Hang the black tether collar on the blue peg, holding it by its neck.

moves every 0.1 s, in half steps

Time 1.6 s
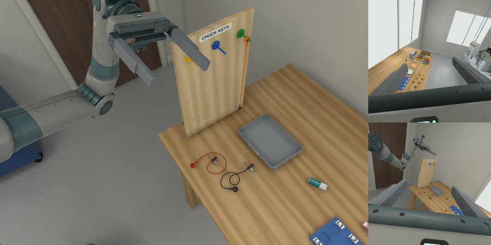C553 R455601197525514596597490476128e384656129 L493588344560518422430466438128e415651391

R496498498 L496498498
L496502498
L498510497501498502491
L502526492500498504500
L506544490499496507483
L512566484499494510500
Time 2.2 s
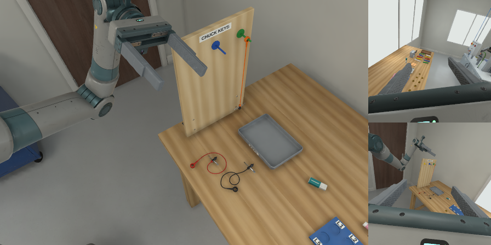C553 R455601196525515596597491476128e384656129 L494592343561520423431464437102e414653390

L514588480501492513480
L518610479503490517500
L520626479504488519481
L521638484506486522500
L521644488508484523479
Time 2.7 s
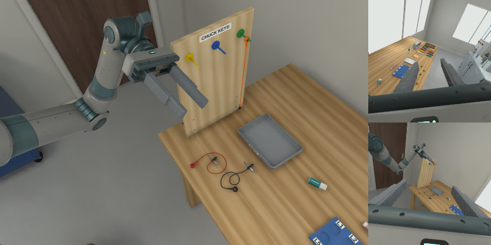C553 R455601196525515596597491476128e384656129 L499614340563527428440458432063e407664384

L521646493512482525500
L520648498515482526489
L518648504516482525500
L517648509519480526497e463526484
L517648513521480525500e469522485
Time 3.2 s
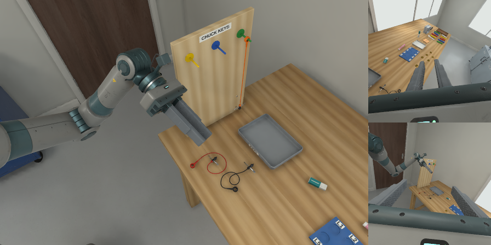C553 R455601196525515596597491476128e384656129 L503644340565545439457456422028e397671381

L515648519525480525500e474518487
L515648522527480524500
L514648524529482523500
L515646526530482520500
L515646526531484519500
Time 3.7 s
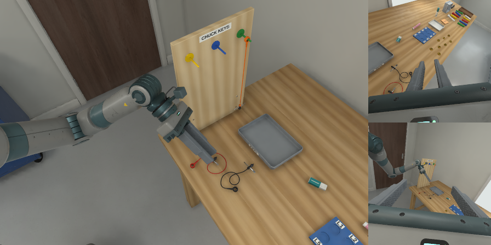C553 R455601196525515596597491476128e384656129 L507674344563565457474465410028e392675378

L516646525532484516500
L516644523533486514500e500522475
L518644520532490512500e503526469
L518642515531492510500
L519636512527496508500
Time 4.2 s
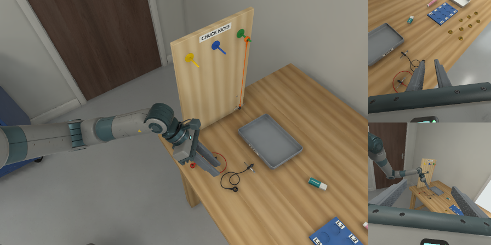C553 R455601196525515596597491476128e384656129 L511703349559578478485483403028e392679374

L518630508526498506500
L516612505523498503500
R496498500 L514594501520500503500
L509570500514500501500
L507548501510500501500
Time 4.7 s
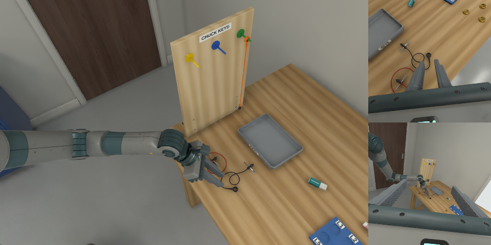C553 R455601196525515596597491476128e384656129 L515725350556582489486497401028e393682368

L503526501
hold
hold
L497500499
hold
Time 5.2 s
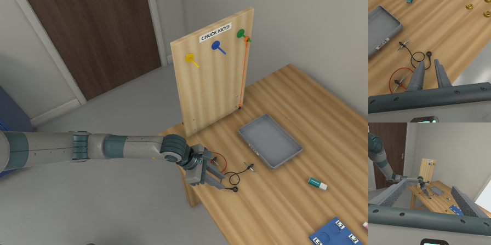C553 R455601197525515596597491476128e384656129 L516730350556583492486500401028e394683367

hold
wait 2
L497494499
L495494498
hold
hold
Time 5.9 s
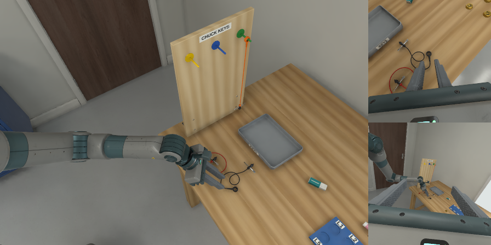C553 R455601197525514596597491476128e384656129 L515729350556583492486500401028e394683367

hold
L500498500
L503504498
L508510498
L517524497
L526534497
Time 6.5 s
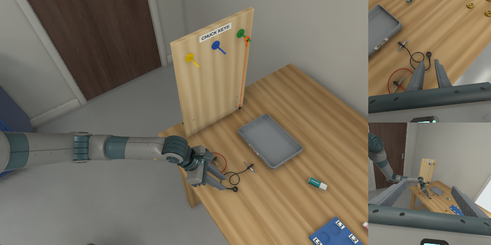C553 R455601197525515596597491476128e384656129 L517732349556583492486500401028e395683366

L530540497
L529538495
L523534496
L519526496
L512518498
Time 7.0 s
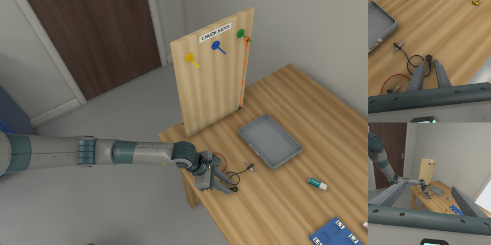C553 R455601197525515596597491476128e384656129 L522740349556583492486500401028e400684362

L508510498
hold
L500500500
hold
L498498501502500499492
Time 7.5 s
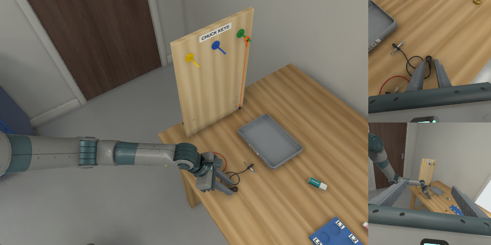C553 R455601197525515596597491476128e384656129 L523741349556583492486500401028e401685361

hold
hold
hold
L497496499500500500480
hold
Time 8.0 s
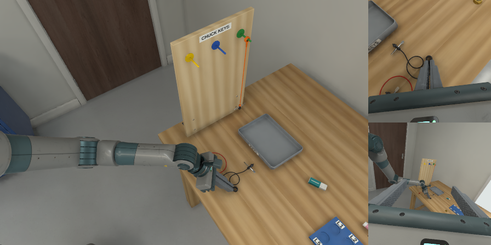C553 R455601197525515596597491476128e384656129 L523741349556582493486501401004e401685361

hold
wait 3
Le505496504
Le507480528
L499498498e512462553
Le518448568
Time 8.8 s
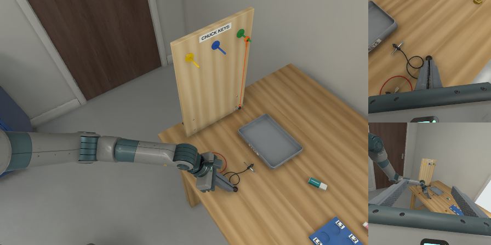C553 R455601196525514596597491476128e384656129 L524741349556582493486501401004e401682365

Le522440572
Le526438570
Le528434567
Le532434560
Le532436553
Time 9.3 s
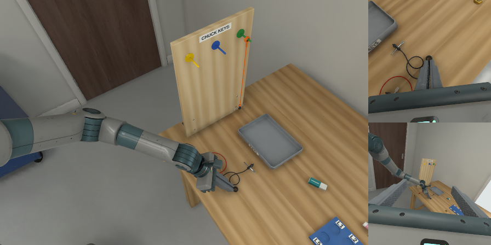C553 R455600197525515596597491476128e384656129 L524741348556582493486501401004e406670379

L497492502
L498484504499500498500
L499474507
L503462510501502497500
L505448513502502495500
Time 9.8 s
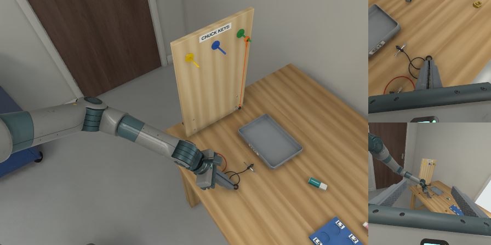C553 R455601197525514596597491476128e384656129 L524737350557582493486501401004e408663385

L504436516503502494500
L506420522505502493500
L509406525507502492500e506448538
L511394531508502493500e510436542
L514382533509504492500
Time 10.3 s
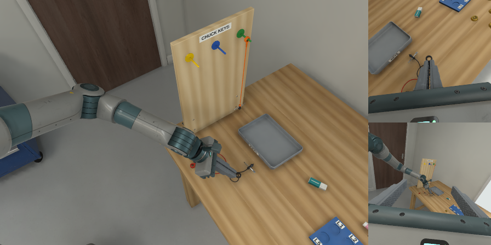C553 R455600197525514596597491476128e384656129 L526720355561579495485505401004e408655392

L513370536512502493500
L514362538515502494500
L514358538516502496500
L515356540519502496500
L515356540520500498500
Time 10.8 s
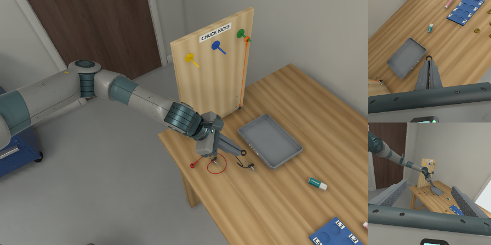C553 R455601197525514596597491476128e384656129 L530694363564577502484516403004e411638400

L514356538522500499500e535400526
L514356538524498502500e541396520
L514358538527498503500e546388516
L513362539529496507500e549384509
L509368541532496507500e550372504
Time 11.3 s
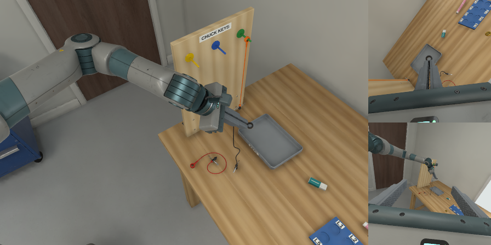C553 R455601197525515596597491476128e384656129 L533666370562577516484533407004e418618405

L503376542533494509500e547354501
L497388543535494510500e546340492
L491402544536492512500e541330486
L484412546538492515500e541332475
L481424548539490517500
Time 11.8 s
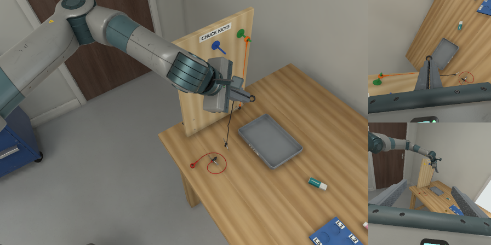C553 R455600197525515596597490476128e383656129 L533646379555574538485553417004e426590404

L475438549542490518500
L470452549542488518500
L466462549543488519500
L463472548543488519500
L462478547543488519500
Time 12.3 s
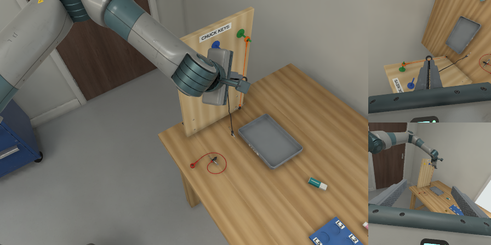C553 R455601197525515596597491476128e384656129 L528638389542566562482573434004e432569396

L461484545543488519500
L462486542544486521500
L464486541544486521500
L465486540544486521500
L468486537541486520500
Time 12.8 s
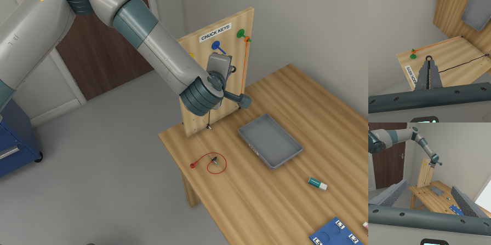C553 R455601197525515596597491476128e384656129 L521636398527549583476587457004e441559386

L469488534540486519500
L471488530537488516500
L474490526533490514500
L479490523527490512500
L480490518525492511500
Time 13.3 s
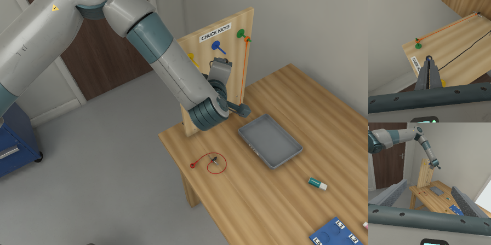C553 R455601197525515596597491476128e384656129 L516634404516530594469592476004e450558376

L485492513519492510500
L487492510516494507500
L489496509512496505500
Le518502479
L493496504505498502500
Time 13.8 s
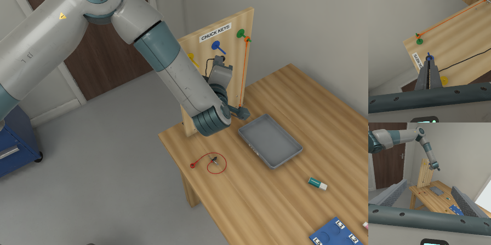C553 R455601197525515596597491476128e384656129 L515634406512521597465592484004e455558372

hold
hold
hold
hold
hold
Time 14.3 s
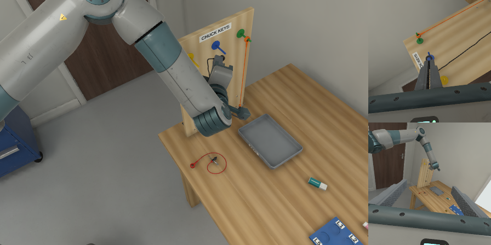C553 R455601197525515596597491476128e384656129 L515634406511521597465592484004e455558371

L495496498
hold
hold
hold
hold
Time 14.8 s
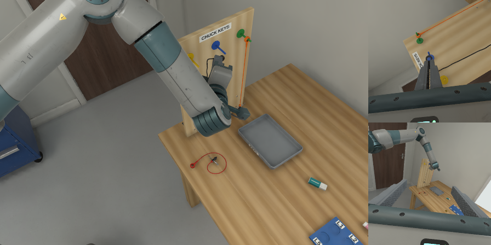C553 R455601197525515596597491476128e384656129 L514633406511521597465592484004e455558371

hold
hold
hold
hold
hold
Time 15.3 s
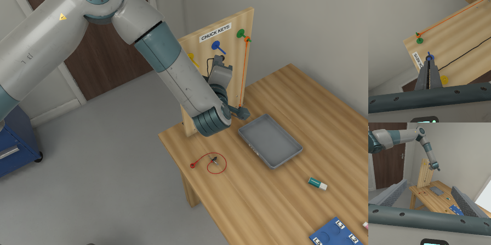C553 R455601197525515596597491476128e384656129 L514633406511521597465592484004e455558371

hold
hold
hold
hold
hold
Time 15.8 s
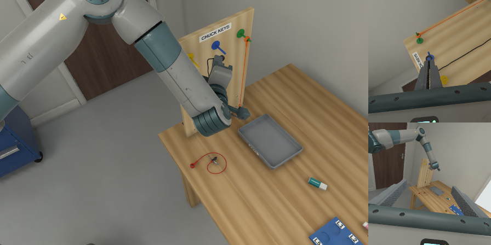C553 R455601197525515596597491476128e384656129 L514633406511521597465592484004e455558371

hold
hold
hold
hold
hold
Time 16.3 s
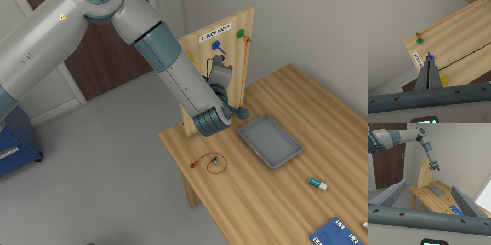C553 R455601197525515596597491476128e384656129 L514633406511521597465592484004e455558371

hold
hold
hold
hold
hold
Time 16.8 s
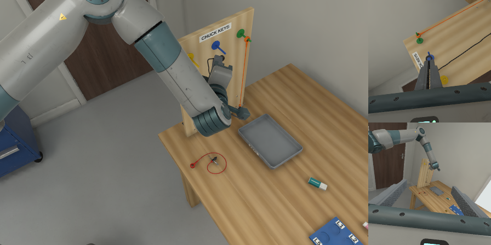C553 R455601197525515596597491476128e384656129 L514633406511521597465592484004e455558371

hold
hold
hold
hold
hold
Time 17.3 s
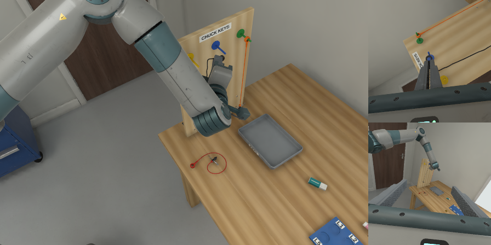C553 R455601197525515596597491476128e384656129 L514633406511521597465592484004e455558371

hold
hold
hold
hold
hold
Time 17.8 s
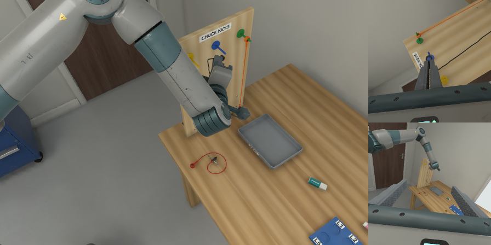C553 R455601197525515596597491476128e384656129 L514633406511521597465592484004e455558371

hold
hold
hold
hold
hold
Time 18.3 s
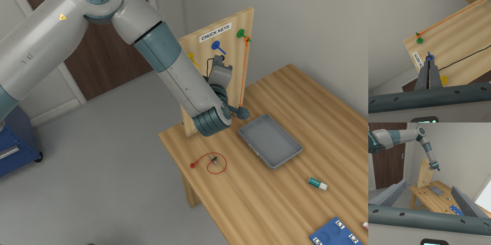C553 R455601197525515596597491476128e384656129 L514633406511521597465592484004e455558371

hold
hold
hold
hold
hold
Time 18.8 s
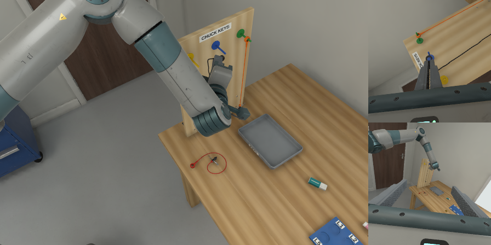C553 R455601197525515596597491476128e384656129 L514633406511521597465592484004e455558371

hold
hold
hold
hold
hold
